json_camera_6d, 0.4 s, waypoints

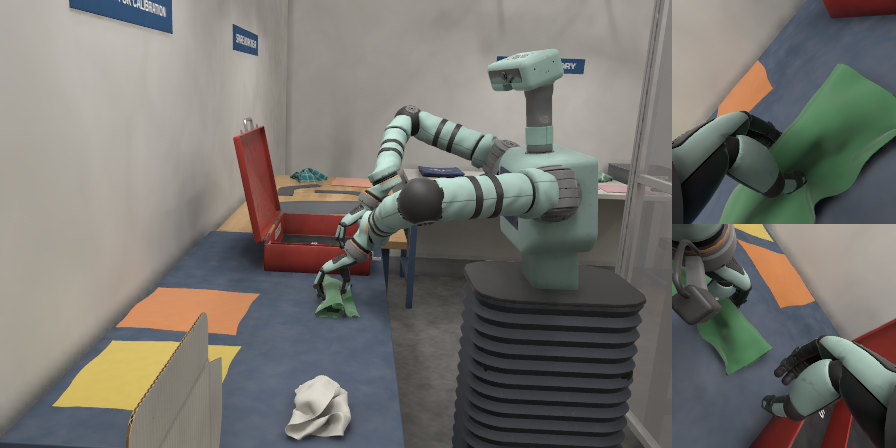R 46 62 1627, 4 97 24, -98 9 -20, 24, tips 13 21 104, 18 58 105, 3 58 105. L -8 175 1497, -3 97 23, 100 3 2, 28, tips 13 -21 104, 18 -62 105, 3 -62 105. Base. Camera 528, 4 -97 -23
{"right": {"position": [0.046, 0.062, 1.627], "rotation": [0.212, 0.227, -0.951, -0.976, 0.090, -0.196], "gripper": 0.024, "thumb": [0.013, 0.021, 0.104], "index": [0.018, 0.058, 0.105], "middle": [0.003, 0.058, 0.105]}, "left": {"position": [-0.008, 0.175, 1.497], "rotation": [-0.011, -0.226, 0.974, 0.999, 0.030, 0.019], "gripper": 0.028, "thumb": [0.013, -0.021, 0.104], "index": [0.018, -0.062, 0.105], "middle": [0.003, -0.062, 0.105]}, "base": [0.000, 0.000, 0.000]}

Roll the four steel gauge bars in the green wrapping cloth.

{"right": {"position": [0.045, 0.062, 1.627], "rotation": [0.213, 0.229, -0.950, -0.976, 0.089, -0.197], "gripper": 0.024, "thumb": [0.013, 0.021, 0.104], "index": [0.018, 0.057, 0.105], "middle": [0.004, 0.057, 0.105]}, "left": {"position": [-0.007, 0.175, 1.498], "rotation": [-0.013, -0.224, 0.975, 0.999, 0.030, 0.021], "gripper": 0.013, "thumb": [0.016, -0.050, 0.092], "index": [0.017, -0.039, 0.098], "middle": [0.004, -0.049, 0.101]}, "base": [0.000, 0.000, 0.000]}
